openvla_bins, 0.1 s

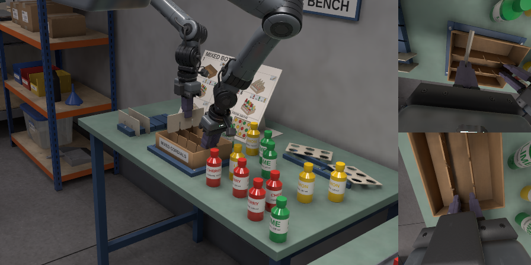R 30 45 1616, -24 77 59, 79 -20 58, 24. L -42 -66 1712, -2 93 38, 61 31 -73, 2. Base. Camera 704, 3 -93 -37

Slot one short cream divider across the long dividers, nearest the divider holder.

128 128 128 128 128 128 65 127 129 127 128 128 128 0 128 128 128
